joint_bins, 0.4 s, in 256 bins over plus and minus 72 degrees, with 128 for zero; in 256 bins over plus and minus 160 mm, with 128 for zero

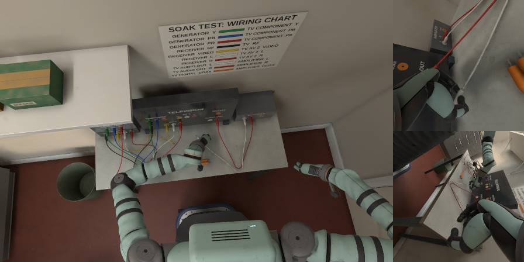R joints 81 127 -107 130 152 -26 -105, 343 -401 124, 39 -12 -91, 28 96 0, 8, tips 15 25 90, 15 55 92, 5 37 62. L joints 64 34 -68 103 46 -76 45, 522 10 30, 34 23 -91, -57 82 0, 2, tips 15 -28 90, 15 -49 92, 5 -38 54. Torso joints 200. Base. Camera 226 63 1218, 28 -3 -96, -11 -99 0

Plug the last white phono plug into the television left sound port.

128 128 128 128 128 128 128 25 128 128 128 128 128 128 128 128 128 129 130 129 129 130 135 122 0 129 127 128 129 129 127 128 128 128 128 128 128 128
